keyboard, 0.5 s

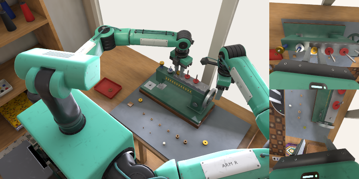R 326 734 594, 0 100 0, 32 0 95, 68. L 188 811 799, 0 100 0, 65 0 -76, 23. Base. Camera 1068, -5 76 65, 100 6 0

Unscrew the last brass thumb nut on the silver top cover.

L> w1 q59 x23
